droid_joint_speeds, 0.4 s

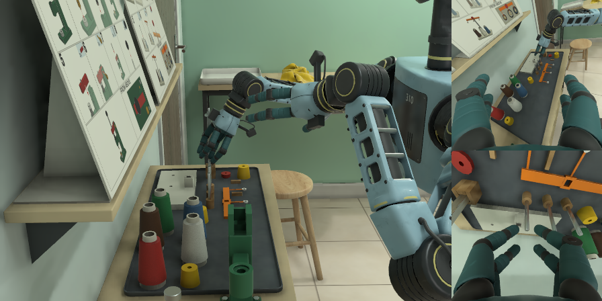R joints 33 63 -28 110 59 -76 -68, 549 -322 122, 52 9 -85, -17 99 0, 22, tips 19 -19 131, 19 19 131, -19 19 131, -19 -19 131. L joints 38 44 -7 144 -99 78 -97, 394 79 343, 48 -76 -42, -87 -39 -29, 112, tips 19 66 131, 19 -66 131, -19 -66 131, -19 66 131. Torso joints 630. Base. Camera 519 1091 621, -1 -94 -33, -100 2 -2

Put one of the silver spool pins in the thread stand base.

[-0.04, -0.05, -0.05, -0.07, -0.07, 0.09, -0.02, 0.80, 0.000, 0.000, 0.000, 0.000, 0.000, 0.000, 0.000, 0.000, 0.000, 0.000, 0.000, 0.000, 0.00, 0.00, 0.00, 0.00, 0.00, 0.00, 0.00, 0.00, 0.000, 0.000, 0.000, 0.000, 0.000, 0.000, 0.000, 0.000, 0.000, 0.000, 0.000, 0.000, 0.000, 0.000, 0.000, 0.000]
